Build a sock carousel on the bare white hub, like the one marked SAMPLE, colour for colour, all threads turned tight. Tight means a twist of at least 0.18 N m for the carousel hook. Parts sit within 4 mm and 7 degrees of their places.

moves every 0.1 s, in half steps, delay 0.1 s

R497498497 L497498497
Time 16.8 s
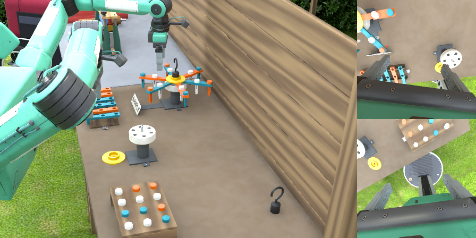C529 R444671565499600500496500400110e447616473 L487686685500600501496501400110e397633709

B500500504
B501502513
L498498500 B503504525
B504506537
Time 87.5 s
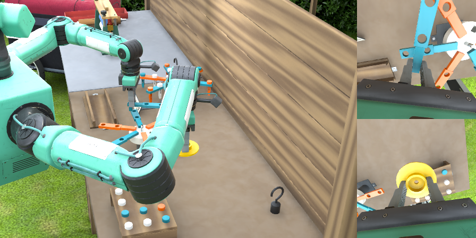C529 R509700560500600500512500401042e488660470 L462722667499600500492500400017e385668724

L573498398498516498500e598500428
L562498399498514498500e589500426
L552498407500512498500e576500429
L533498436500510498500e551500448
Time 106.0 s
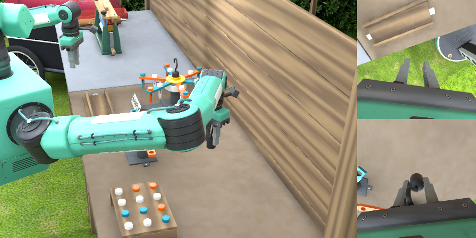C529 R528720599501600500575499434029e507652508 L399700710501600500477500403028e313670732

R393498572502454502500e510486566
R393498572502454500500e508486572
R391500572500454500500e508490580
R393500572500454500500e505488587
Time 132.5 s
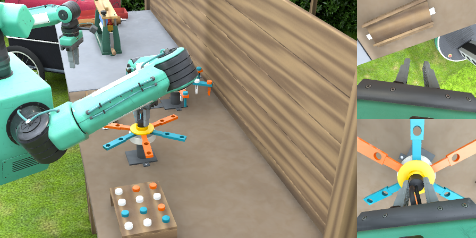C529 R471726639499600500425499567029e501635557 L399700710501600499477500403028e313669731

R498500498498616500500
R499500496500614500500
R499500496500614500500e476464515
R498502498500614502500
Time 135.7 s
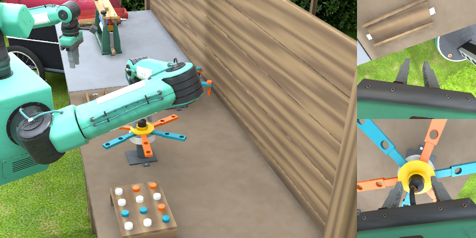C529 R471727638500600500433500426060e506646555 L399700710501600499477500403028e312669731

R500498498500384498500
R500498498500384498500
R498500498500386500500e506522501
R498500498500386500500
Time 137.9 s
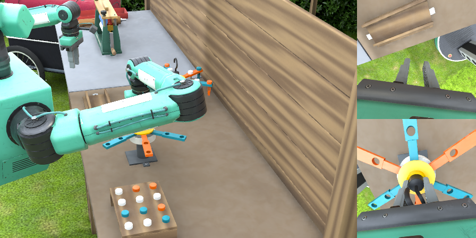C529 R471727639499600500596501529029e510658554 L399700710501600499477500403028e312669731

R500500498500522500500
R500500498500550502500
R498500498500582502500e498488502
R498500498500602500500
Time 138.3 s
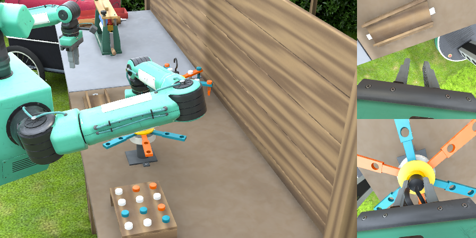C529 R471727639499600500599501510029e510658555 L399700710501600499477500403028e312669731

R498500498500610500500
R499500496500612502500e496486501
R501500496500612502500
R498500498500612502500
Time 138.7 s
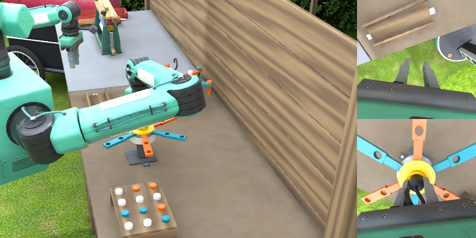C529 R471727639499600499577500436029e509654555 L399700710501600499477500403028e312669731

R498500498500612502500e495484503
R498500498500612502500
R499500496500614502500
R499500496500614502500e493480503
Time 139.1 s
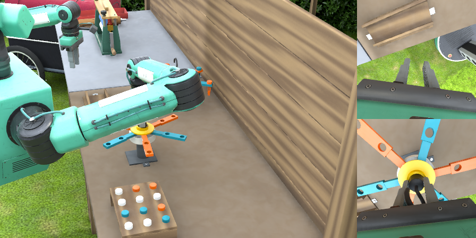C529 R471727639499600499504499400029e507650556 L399700710501600499477500403028e312669731

R499500496500612502500
R498500498500612500500
R498500498500612500500
R499500496500612502500e490478506
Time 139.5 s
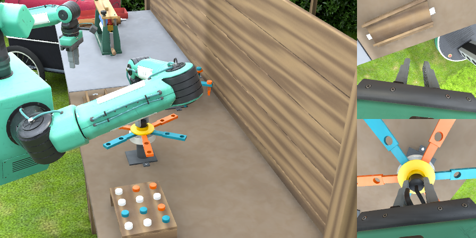C529 R471727639499600500428499431029e506645556 L399700710501600499477500403028e312669731

R499500496500612502500
R497500495500612502500
R497500497498612502500e488476509
R497500497498612502500
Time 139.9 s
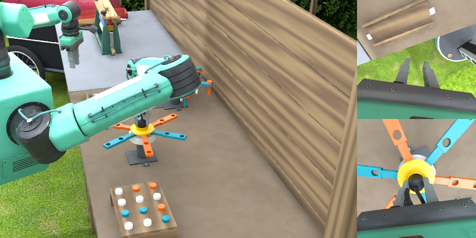C529 R471727639499600500400499508029e504640556 L399700710501600499477500403028e312669731

R497500497500612502500e483472511
R497500495500594502500
R497500495500566502500
R497500495500540502500
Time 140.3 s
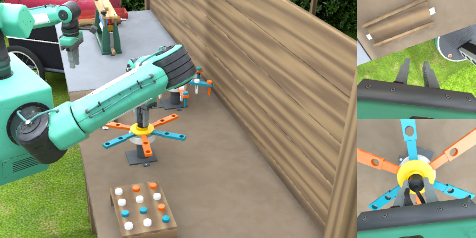C529 R472727639499600500434499575029e500634558 L399700710501600499477500403028e312669731

R497500497
hold
hold
R497500497500526500500
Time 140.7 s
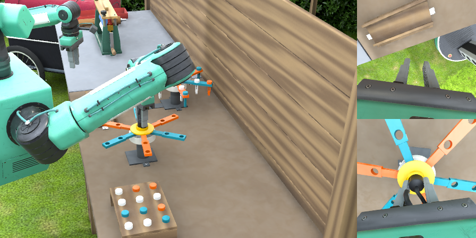C529 R471727639499600500447499585029e500633558 L399700710501600499477500403028e312669731

R497502497500546500500
R497502497500554502500
R497502497502552502500e490486506
R497502497502534502500
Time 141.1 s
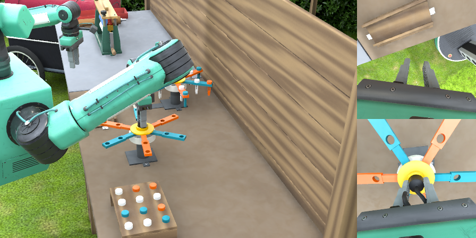C529 R471727639499600500469500595029e498630559 L399700710501600499477500403028e312669731

R497502497502516502500
hold
hold
R497502497502506502517
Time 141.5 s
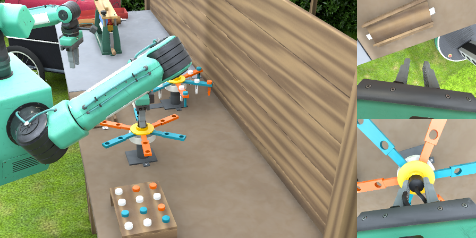C529 R471727639499600500481500598029e497629559 L399700710501600499477500403028e312669731

hold
R498500498
hold
hold
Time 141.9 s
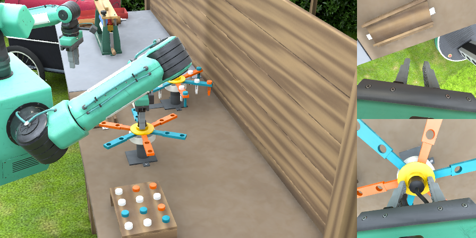C529 R471727639499600500483500599046e498629559 L399700710501600499477500403028e312669731

hold
R498490498
R498476498
R499446496
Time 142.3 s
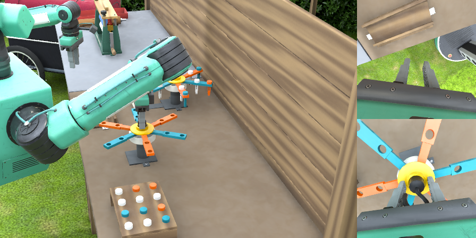C529 R471726639498600500484499599046e497629559 L399700710501600499477500403028e312669731

R499420496
R499406496
R499410496
R498436498
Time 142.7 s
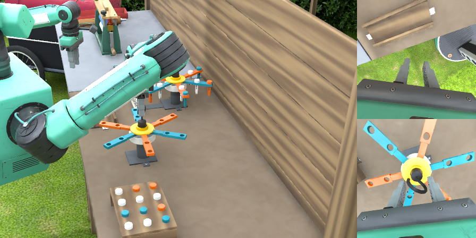C529 R471711638498600501484499599046e495623554 L399700710501600499477500403028e312669731

R498466498
R499488496
hold
R500498498
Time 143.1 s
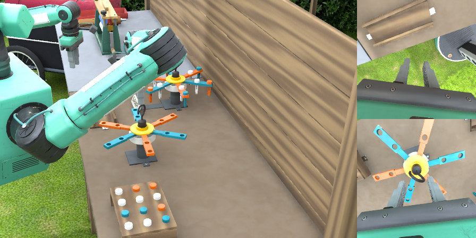C529 R471702638498600501484499599046e494620551 L399700710501600499477500403028e312669731

hold
B499501500
B495507495
B487519486
B479532477
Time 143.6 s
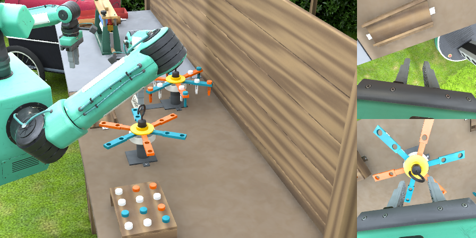C529 R471703638498600501484499599046e492620551 L399700710500600500477500403028e312669732

B473541472
B471544470
B473541472
B479532477
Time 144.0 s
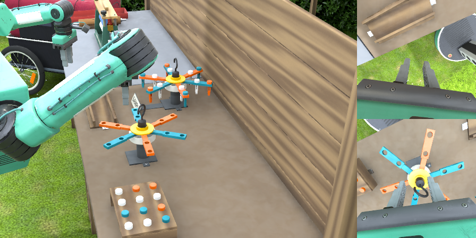C529 R456702637499600501492499600046e472620548 L390700713501600500469500405028e306669742

B488519486
hold
hold
hold
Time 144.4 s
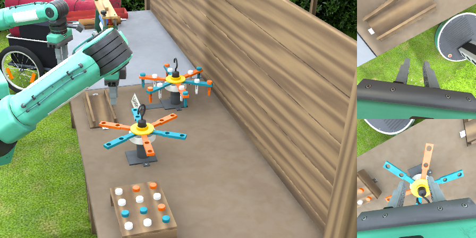C529 R449702637499600501497499600046e461620546 L387700716501600499465500406028e305669749

hold
hold
hold
hold
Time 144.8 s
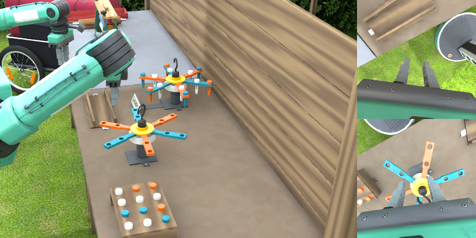C529 R449702636498600501496499600046e461620547 L387700716501600499465500406028e304669749

hold
hold
hold
R499500487500492500492
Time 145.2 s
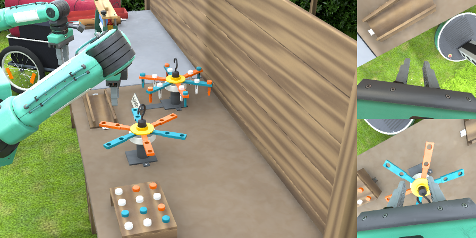C529 R449702636498600501496499600046e461620547 L387700716501600499465500406028e304669749

R503504470500480500500
R507514432500454498500
R513524398500430498500
R516538376500416498500
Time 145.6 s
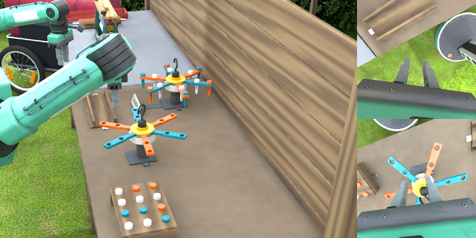C529 R450704629499600500479499598038e463623540 L387700716501600499465499406028e304669749

R515548370500410498500e512562376
R515552370500406498500e499564370
R515552370498406498500e489572370
R514552368498406498500e475578367
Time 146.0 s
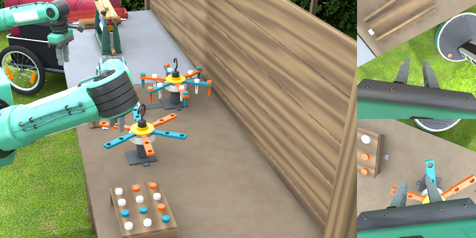C529 R454714602499600501423499564038e465636512 L387700716501600499465500406028e304669749

R515550370498406498500e460580370
R514542376498410498500e446580377
R513530388496420499500e440572392
R510516422496444499500
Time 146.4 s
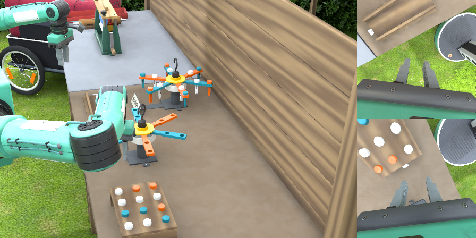C529 R457724575500600501400500500038e457653482 L387700716501600499465500406028e304670749

R505508458498470500500
R502502484498488500500
R499498496498496500500
hold
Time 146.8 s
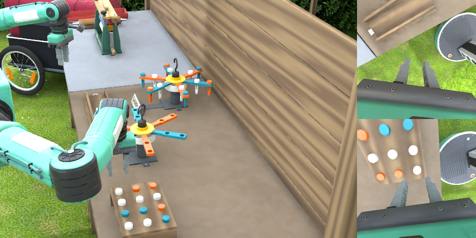C529 R458727563499600500404499472038e449661471 L387700716501600499465500406028e304670749

hold
hold
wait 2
R498498502
hold
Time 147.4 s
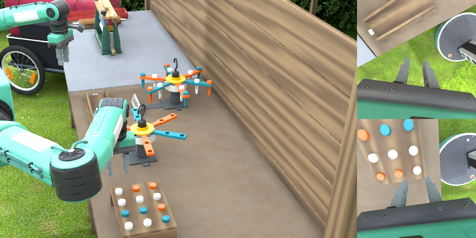C529 R458727563500600500404499471038e449661471 L387700716501600499465500406028e304670749

hold
hold
R497506495
R495516493502500498500
R497536493
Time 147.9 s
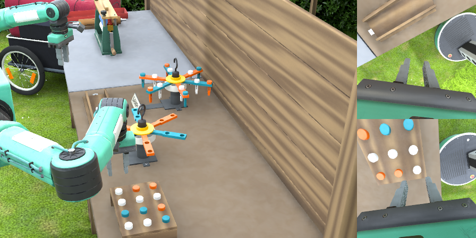C529 R458727563500600500404499471038e449661472 L387700716501600499465500406028e304670749

R499554496e506526499
R498564498
R498562498
R498544500
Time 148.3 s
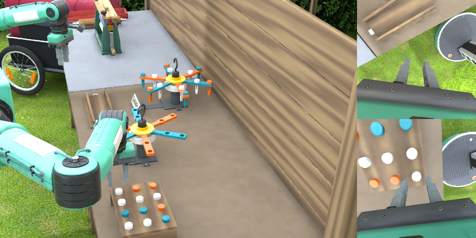C529 R458738563500600500404500471038e450666471 L387700716501600499465500406028e304669749

R498522500
R498508500
hold
hold
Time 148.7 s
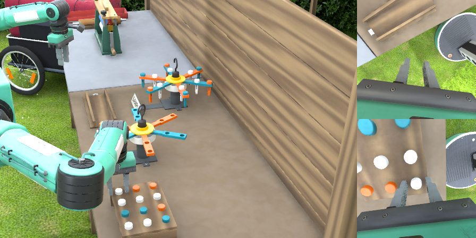C529 R458745563500600500404500471038e451668472 L387700716501600499465500406028e304669749

hold
R498498500500500500462
hold
hold
R500498498
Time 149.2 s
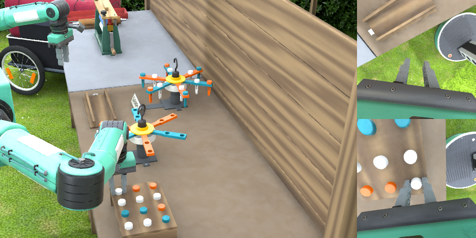C529 R458745563500600500404500471021e451668472 L387700716501600499465500406028e304669749

hold
hold
hold
R498482500
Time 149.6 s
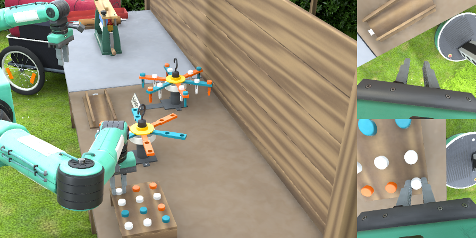C529 R458745562500600500404500471021e451668472 L387700716501600499465500406028e304669749

R496458499
R496426499
R498402500
R497390505
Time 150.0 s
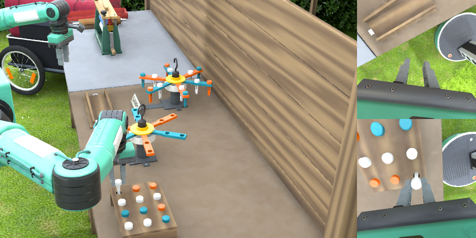C529 R458733563500600501404500471021e449666471 L387700716500600499465500406028e304669749

R493394521
R487420559e540438558
R482450596e562422596
R478476622500502500500e570424625
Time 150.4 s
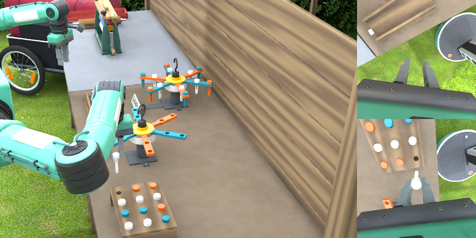C529 R456714571500600500404500471021e452658475 L387700716501600500465500406028e304669749

R474492632e566438642
R474498633e557450648
R478500634502502500500e545460652
R482500635e533470651
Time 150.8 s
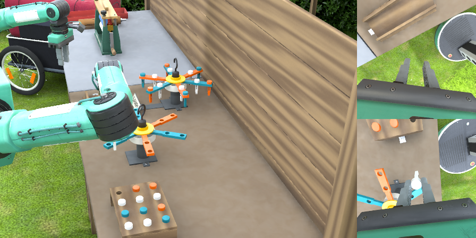C529 R451712600500600500404500473021e466643505 L387700716500600500465500406028e304669749

R485500636e522482648
R494498636e513492642
R504500634502502500500e504500636
R519498634e497506629
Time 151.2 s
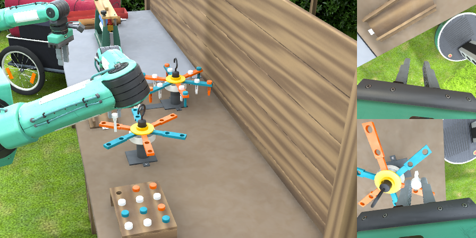C529 R449712630500600499404500473021e471638537 L387700716501600499465500406028e304670749

R536500629e494516618
R556498613502502498500e491522601
R569500592e492528580
R558500558e494522552
